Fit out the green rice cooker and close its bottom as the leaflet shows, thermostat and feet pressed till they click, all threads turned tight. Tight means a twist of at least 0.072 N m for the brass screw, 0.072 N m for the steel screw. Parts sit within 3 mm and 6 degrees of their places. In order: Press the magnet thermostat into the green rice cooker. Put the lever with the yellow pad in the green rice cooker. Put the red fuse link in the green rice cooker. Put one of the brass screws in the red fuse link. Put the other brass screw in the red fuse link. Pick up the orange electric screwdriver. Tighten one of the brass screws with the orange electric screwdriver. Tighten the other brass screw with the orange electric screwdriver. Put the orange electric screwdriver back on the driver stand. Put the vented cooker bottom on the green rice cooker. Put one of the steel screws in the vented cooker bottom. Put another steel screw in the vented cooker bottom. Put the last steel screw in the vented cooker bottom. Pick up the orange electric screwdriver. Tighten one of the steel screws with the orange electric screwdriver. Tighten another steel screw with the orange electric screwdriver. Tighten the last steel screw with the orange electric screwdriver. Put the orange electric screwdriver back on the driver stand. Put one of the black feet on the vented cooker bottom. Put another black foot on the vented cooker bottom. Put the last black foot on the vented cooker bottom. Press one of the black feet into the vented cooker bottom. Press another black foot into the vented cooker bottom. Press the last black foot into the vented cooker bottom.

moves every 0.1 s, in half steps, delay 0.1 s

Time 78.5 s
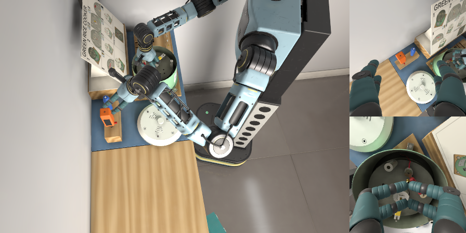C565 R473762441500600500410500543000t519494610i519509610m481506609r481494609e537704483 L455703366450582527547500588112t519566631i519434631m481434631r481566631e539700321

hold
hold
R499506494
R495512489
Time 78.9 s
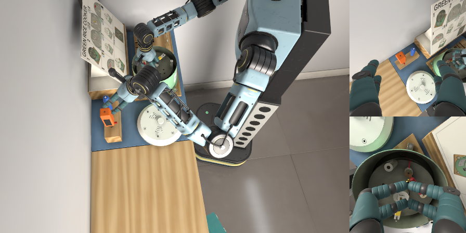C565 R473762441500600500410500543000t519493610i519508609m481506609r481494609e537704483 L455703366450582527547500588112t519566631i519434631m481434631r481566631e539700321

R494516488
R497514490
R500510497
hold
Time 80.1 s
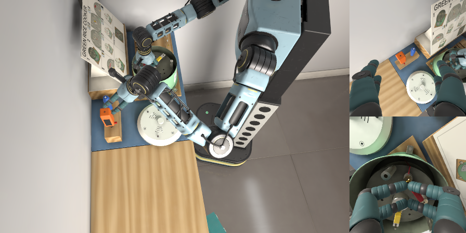C565 R471765439500600500410500543000t519493610i519508608m481506609r481494609e537703479 L455703366450582527547500588112t519566631i519434631m481434631r481566631e539700321

R503504502
R503504502
R503506502
R503498502
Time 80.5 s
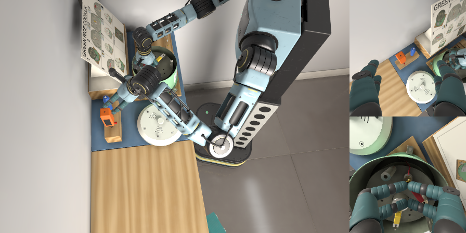C565 R471765439500600500410500543000t519493610i519508608m481506609r481494609e536703479 L455703366449582527547500588112t519566631i519434631m481434631r481566631e539700321

hold
Rt500504497i500497499
hold
R503498502
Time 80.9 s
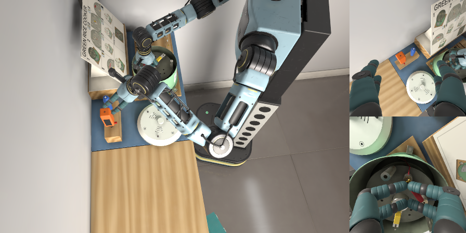C565 R471765439500600500410500543000t519493610i519508608m481506609r481494609e537703479 L455703366450582527547500588112t519566631i519434631m481434631r481566631e539700321

hold
hold
R503494502
R503490502
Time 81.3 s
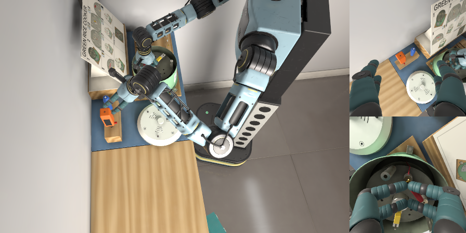C565 R471765439500600500410500543000t519493610i519508609m481506609r481494609e537703479 L455703366449582527547500588112t519566631i519434631m481434631r481566631e539700321

R503488502
R505486504500502500500
R509484511
R511484515
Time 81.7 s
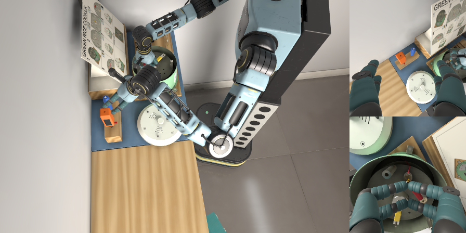C565 R471763439500600500410500543000t519493610i519508609m481506609r481494609e536703480 L455703366450582527547500588112t519566631i519434631m481434631r481566631e539700321

hold
hold
hold
hold
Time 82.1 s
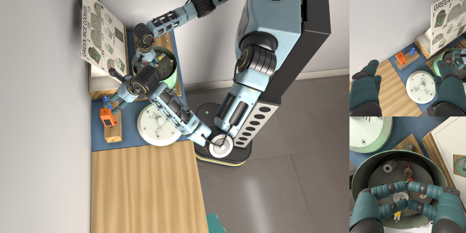C565 R472762441500600500410500544000t519493610i519508609m481506609r481494609e537704482 L455703366450582527547500588112t519566631i519434631m481434631r481566631e539700321

hold
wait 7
Rt500504496
hold
hold
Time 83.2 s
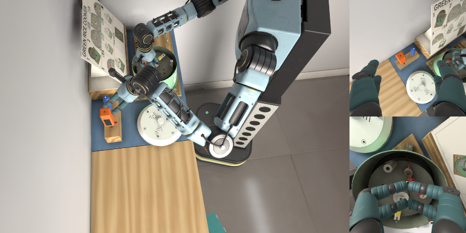C565 R472762441500600500410500544000t519493609i519508609m481506609r481494609e537704482 L455703366450582527547500588112t519566631i519434631m481434631r481566631e539700321

R503500500498500496500
R501504496496500492500
R500508493495500486500
R499510492493500485500
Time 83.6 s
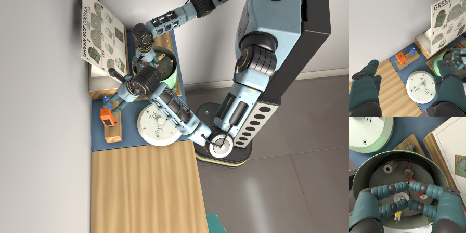C565 R472762440503600499410503544000t519494608i519509610m481506609r481494609e537703481 L455703366449582527547500588112t519566631i519434631m481434631r481566631e539700321

R500510493494500488500
R502510497496500492500t500502499i500495496
hold
hold
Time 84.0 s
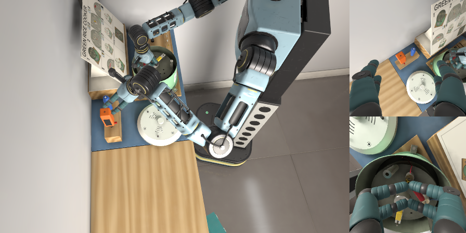C565 R472764439510599496411510544000t519494608i519509610m481506609r481494609e535699477 L455703366450582527547500588112t519566631i519434631m481434631r481566631e539700321

hold
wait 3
R502500501
R502502501
R502502501t500502500i500494495
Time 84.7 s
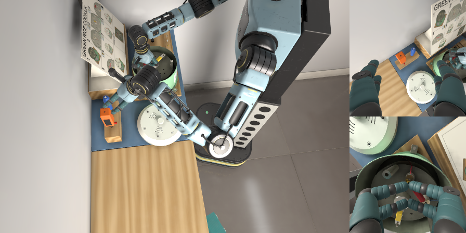C565 R472764439510599496411511544000t519494608i519509610m481506609r481494609e534698476 L455703366450582527547500588112t519566631i519434631m481434631r481566631e539700321

R503502502
R503504502
hold
R503504502
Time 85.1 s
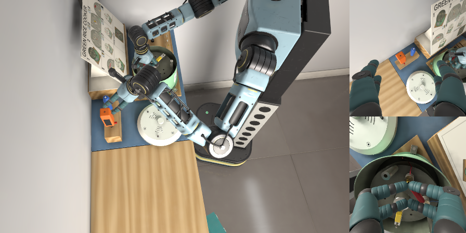C565 R472765439510599496411511543000t519493609i519509609m481506609r481494609e534698475 L455703366449582527547500588112t519566631i519434631m481434631r481566631e539700321

R503504502
R503498502
hold
hold
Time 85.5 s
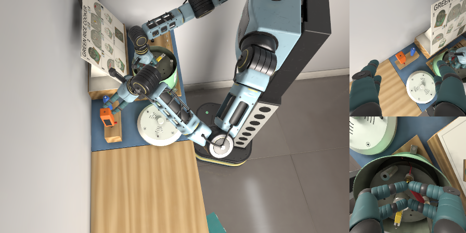C565 R472765439510599496411511543000t519493609i519509609m481506609r481494609e534698475 L455703366449582527547500588112t519566631i519434631m481434631r481566631e539700321

hold
hold
hold
R506494502
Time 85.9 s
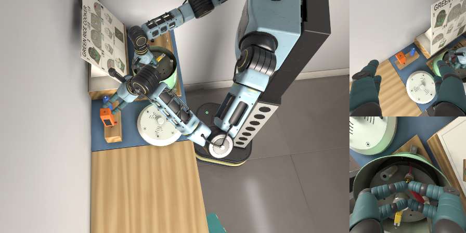C565 R472765439510599496411511544000t519493610i519508609m481506609r481494609e534698475 L455703366450582527547500588112t519566631i519434631m481434631r481566631e539700321

R506492502
R503488502
R505486504
R505486506503500507500
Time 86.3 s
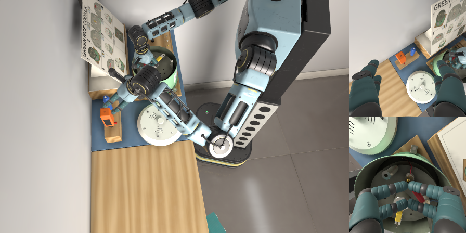C565 R472765439510599496411511544000t519493610i519508609m481506609r481494609e534698476 L455703366450582527547500588112t519566631i519434631m481434631r481566631e539700321

R511486508503500512500
R515486511505498516500
R516488512507498515500
R513492509505500511500
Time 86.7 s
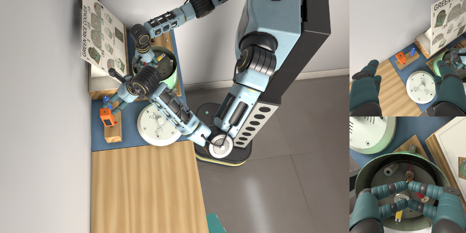C565 R472762439505600498410505543000t519493610i519508609m481506609r481494609e536702480 L455703366450582527547500588112t519566631i519434631m481434631r481566631e539700321

hold
hold
hold
hold
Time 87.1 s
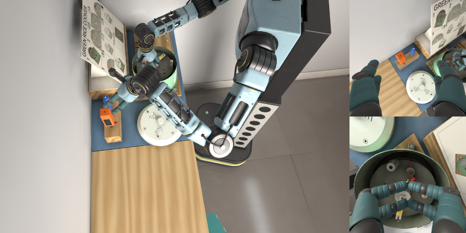C565 R474762440500600500410500543000t519493610i519508609m481506609r481494609e538705483 L455703366450582527547500588112t519566631i519434631m481434631r481566631e539700321

hold
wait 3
R498502499500500497500
R494504498497500493500
R491508496495500489500
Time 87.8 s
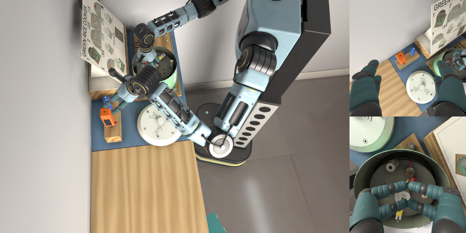C565 R473762440501600500410501544000t519493610i519508609m481506609r481494609e538705482 L455703366449582527547500588112t519566631i519434631m481434631r481566631e539700321

R490510493494498488500
R494512495495500489500
R500512497
R503506500497500498500
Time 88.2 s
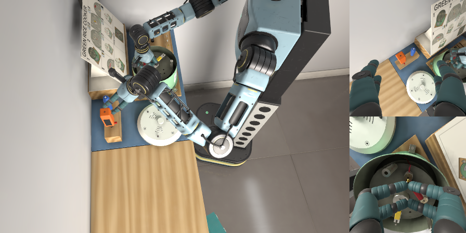C565 R471764439507600497410508543000t519493610i519508609m481506609r481494609e535700478 L455703366449582527547500588112t519566631i519434631m481434631r481566631e539700321

hold
hold
hold
hold
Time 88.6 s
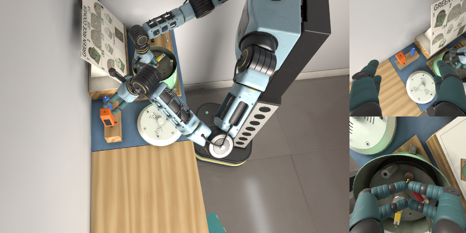C565 R471764439508600496410509543000t519493610i519508609m481506609r481494609e535699477 L455703366449582527547500588112t519566631i519434631m481434631r481566631e539700321

hold
R503500502
R503502502
hold
R503502500
R503504500
